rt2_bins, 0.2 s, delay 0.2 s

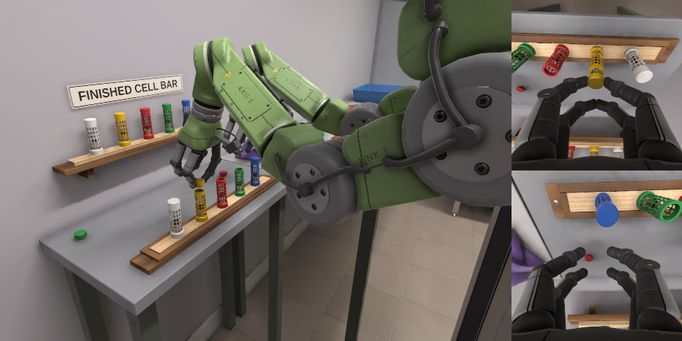R 537 -162 916, 27 0 -96, -1 100 0, 30, tips 19 -23 146, 18 23 147, -18 23 146, -18 -23 147. L 486 77 927, 35 1 -94, -1 100 0, 17, tips 18 15 145, 18 -18 146, -18 -5 141, -18 4 141. Base. Camera 29 509 1191, 51 -77 -38, -83 -55 -1

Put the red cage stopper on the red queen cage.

0 154 121 109 128 124 128 190 128 128 128 128 128 128 128 128 128 128 128 128 128 128 128 128 128 128 250 128 128 128 128 128 128 128 128 128 128 128 128 128 128 128
